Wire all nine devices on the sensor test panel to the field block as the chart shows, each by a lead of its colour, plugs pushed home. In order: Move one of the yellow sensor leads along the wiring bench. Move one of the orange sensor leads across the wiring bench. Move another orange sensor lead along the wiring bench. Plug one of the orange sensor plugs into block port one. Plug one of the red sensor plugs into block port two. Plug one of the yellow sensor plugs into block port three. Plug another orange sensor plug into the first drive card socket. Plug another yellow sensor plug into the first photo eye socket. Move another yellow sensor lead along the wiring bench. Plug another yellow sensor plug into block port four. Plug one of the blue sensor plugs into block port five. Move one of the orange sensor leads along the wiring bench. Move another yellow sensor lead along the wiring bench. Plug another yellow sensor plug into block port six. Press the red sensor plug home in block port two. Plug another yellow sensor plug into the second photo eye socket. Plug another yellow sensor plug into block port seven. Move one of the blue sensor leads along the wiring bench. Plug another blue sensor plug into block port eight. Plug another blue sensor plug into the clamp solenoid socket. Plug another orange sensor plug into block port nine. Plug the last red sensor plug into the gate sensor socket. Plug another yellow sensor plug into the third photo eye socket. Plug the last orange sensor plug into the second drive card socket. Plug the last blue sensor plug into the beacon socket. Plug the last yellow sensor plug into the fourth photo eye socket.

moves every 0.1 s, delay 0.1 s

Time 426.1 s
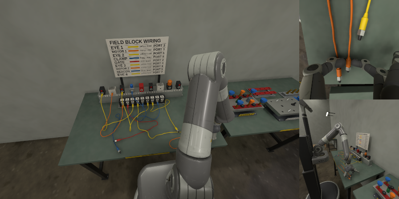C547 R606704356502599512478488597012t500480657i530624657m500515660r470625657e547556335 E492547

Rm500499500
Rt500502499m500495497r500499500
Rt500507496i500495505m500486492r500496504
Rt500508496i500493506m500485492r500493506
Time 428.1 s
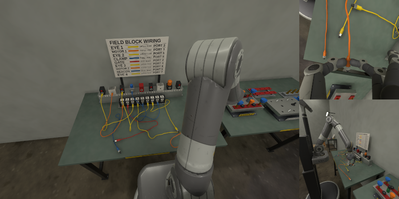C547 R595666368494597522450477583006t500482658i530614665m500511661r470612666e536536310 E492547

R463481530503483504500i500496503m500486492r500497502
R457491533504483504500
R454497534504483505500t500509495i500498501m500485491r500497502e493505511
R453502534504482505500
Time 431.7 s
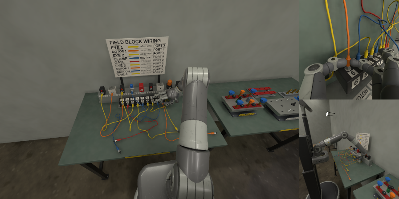C547 R529695420439579493421439493006t500482658i530595676m500511661r470596676e549578352 E492547

hold
R500499502
R500499500t500512493m500481488r500499500
Rt500504498m500493497
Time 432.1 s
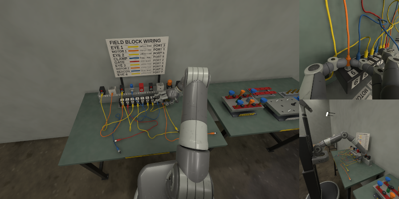C547 R529695420439579493421439493006t500482658i530595676m500511661r470596676e549578351 E492547

Rt500499500m500501500r500501500
Rt500498500m500502500r500501500
R500500500t500496500m500504500
Rt500495500m500505500
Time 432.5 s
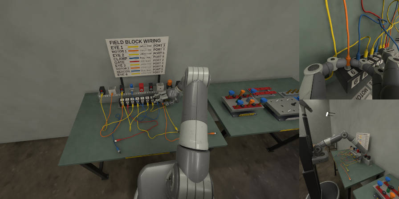C547 R529695420439579494421439493008t500481659i530595676m500512661r470596676e549578351 E492547

Rt500493500i500513493m500510500r500514492
Rt500496499i500520489m500508499r500520488
Rr500522486
Ri500516489r500516489
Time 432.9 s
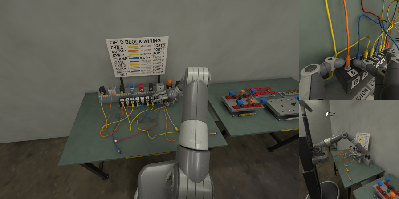C547 R529695420439579494421439493023t500475658i530612667m500522660r470614666e549578351 E492547

Ri500511492r500510492
Ri500509493
Rr500503497
Ri500502498
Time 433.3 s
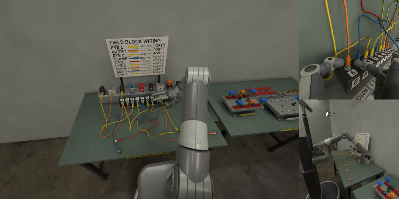C547 R529695420439579494421439493024t500475658i530624658m500522660r470622660e549578351 E492547

Rt500501500r500503497
R502498498r500504496
R504495495
R507488489500500499500
R507483483501500496500r500503497
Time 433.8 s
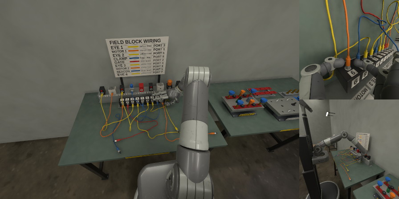C547 R530693418439579494421439493024t500475657i530624657m500522660r470622660e550574349 E492547

R504477477501499493500
R498473471501497491500
R487476469501491491500
R476480467501485492500r500503497e472471478
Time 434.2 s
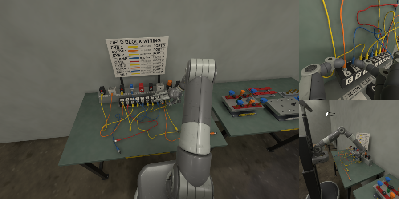C547 R532684409447584495416446491024t500475657i530625657m500522660r470621660e546562341 E492547

R464485467501480493500
R456489467502476493500
R454492467502475494500r500503497
R453494466502474495500
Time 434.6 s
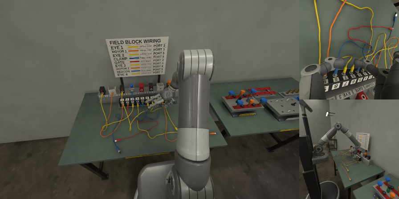C547 R518678394459590485417457465024t500475658i530625657m500522660r470620661e534550331 E492547

R454497466503474496500r500503497
R453499466504475496500r500503497
R454499466504475496500r500503497e475491482
R454499466504475497500r500503497e475492482
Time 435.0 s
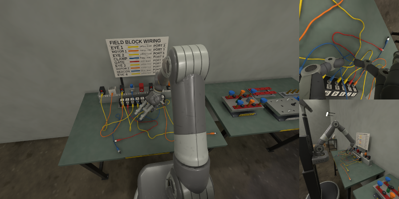C547 R495676377476594476437466430024t500475658i530625657m500522660r470618663e521543321 E492547

R454500467505475498500
R455500466505475498500
R455502466505475499500
R455505467506475500500r500506495
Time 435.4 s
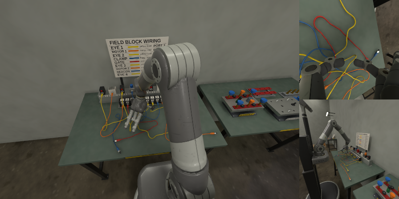C547 R475676362489597477469475409024t500475658i530625657m500522660r470616665e512540314 E492547

R456509468506476500500
R457513468505477500500
R459516470505478501500r500505496
R463516473505480502500r500505496e477506494
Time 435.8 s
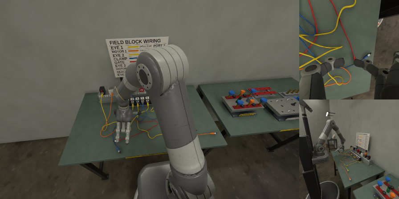C547 R457680350496598482500482402024t500475658i530625657m500522660r470618663e505541311 E492547

R472513478503484502500r500505496
R482508486502490501500r500504496
R492503494501496501500
Rr500503497
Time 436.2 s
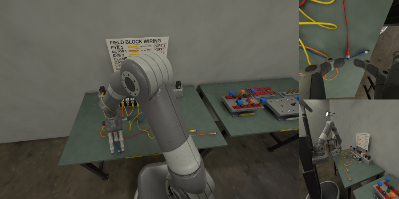C547 R444686340498599487526488404024t500475658i530625657m500522660r470622659e497544309 E492547

hold
R500500500500500500500r500503497
Rr500504496
R500501500
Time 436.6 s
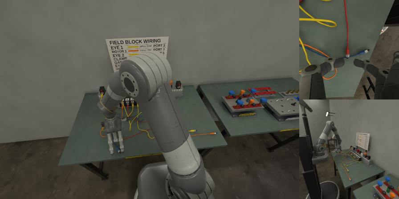C547 R444686340498599487526488404024t500475658i530625657m500522660r470621660e497543309 E492547

R501506501
R500512501e499507511
R499520501499499500500e497512518
R499527501e492517520
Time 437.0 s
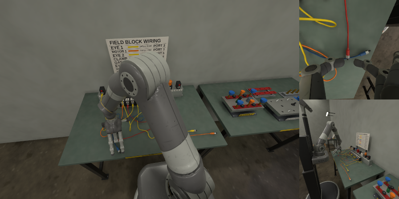C547 R444690340498599487526487404024t500475658i530625657m500522660r470621660e496547314 E492547

R498527500499499500500e492517519
R499523500499499500500e496516518
R500517500e497511512
R501511500e497507507
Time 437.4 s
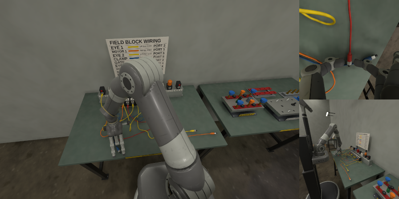C547 R443702340499599484527485405024t500475658i530625657m500522660r470621660e493553321 E492547

R500507499
R500504500
hold
Rt500499501
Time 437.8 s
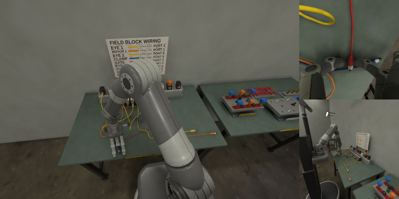C547 R443704340498599485527486405023t500476657i530625657m500522660r470621660e493555322 E492547

Rt500503501m500496500r500503497
Rm500495500
Rt500504501m500495500
Rt500503501m500495500r500504496
Rm500495500
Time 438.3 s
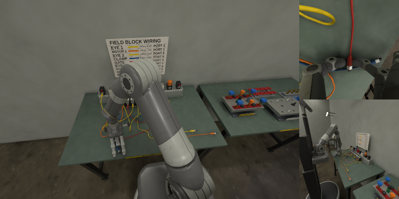C547 R443704340498599485527486405015t500480657i530625657m500518660r470620661e493555322 E492547

Rt500502501m500495500
Rt500503501m500495500
Rt500501500m500496498
Rt500505497i500495505m500488493r500501499
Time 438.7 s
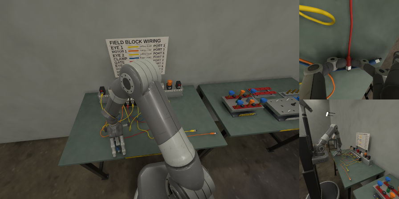C547 R443704340498599485527486405009t500482658i530625657m500514661r470620661e493554322 E492547

Rt500510493i500493506m500481487r500498502
Rt500512492i500493506m500479486r500494504
Rt500514493i500492506m500479487r500493505
Ri500492506m500479488r500493505
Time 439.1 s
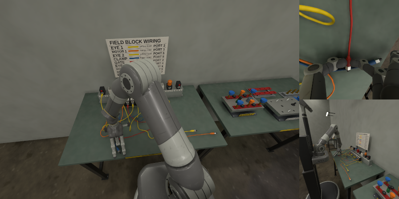C547 R443704340499599485527486405006t500483656i530618663m500512659r470615665e493555322 E492547

Rt500513493i500492506r500492505
Ri500492505r500492505
R500500500i500492505r500493504
R500495500i500493504r500493504
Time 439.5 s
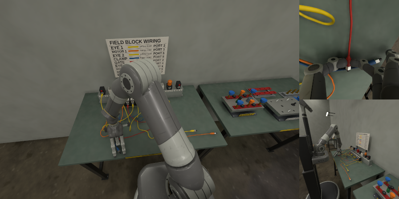C547 R443704340499599485527486405006t500483657i530609669m500512659r470607670e493555322 E492547

R501489500500501500500i500493504r500494503
R506479503499504499500
R514471508497508499500i500495502r500496502
R525468516495514500500
